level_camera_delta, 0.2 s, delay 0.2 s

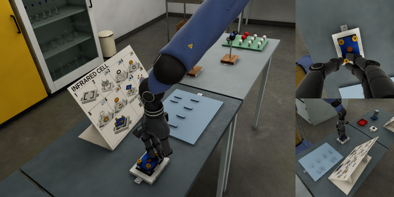R -25 630 570, 0 100 0, -60 0 80, 3, tips 0 -13 177, 15 12 178, -15 11 178. Camera 684, -6 57 82, 100 10 0

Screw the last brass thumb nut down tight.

R497500500500582500497t500506498i500496498m500496498
